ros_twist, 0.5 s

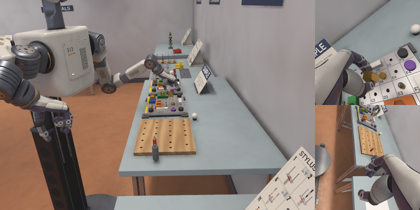R 295 -381 255, 0 1 -100, 26 97 0, 39, tips 15 20 124, 24 74 126, 6 74 125, -10 40 66, -22 39 59. L 409 456 88, 1 1 -100, -90 -43 -1, 22, tips 15 -30 123, 23 -67 125, 7 -68 125, -10 -43 56, -22 -42 51. Base. Camera 792 -872 589, -31 87 -39, 95 31 -5

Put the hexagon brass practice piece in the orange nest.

right_twist: {linear: {x: 0.000, y: 0.000, z: 0.000}, angular: {x: 0.00, y: 0.00, z: 0.00}}
right_gripper: {position: 0.040}
right_thumb: {thumb_x: 0.000, thumb_y: 0.000, thumb_z: 0.000}
right_index: {index_x: 0.000, index_y: 0.000, index_z: 0.000}
right_middle: {middle_x: 0.000, middle_y: 0.000, middle_z: 0.000}
right_ring: {ring_x: 0.000, ring_y: 0.000, ring_z: 0.000}
right_little: {little_x: 0.000, little_y: 0.000, little_z: 0.000}
left_twist: {linear: {x: -0.104, y: -0.091, z: -0.044}, angular: {x: 0.01, y: -0.01, z: -0.26}}
left_gripper: {position: 0.007}
left_thumb: {thumb_x: 0.000, thumb_y: 0.000, thumb_z: 0.000}
left_index: {index_x: 0.000, index_y: 0.000, index_z: 0.000}
left_middle: {middle_x: 0.000, middle_y: 0.000, middle_z: 0.000}
left_ring: {ring_x: 0.000, ring_y: 0.000, ring_z: 0.000}
left_little: {little_x: 0.000, little_y: 0.000, little_z: 0.000}
cmd_vel: {linear: {x: 0.000, y: 0.000}, angular: {z: 0.000}}
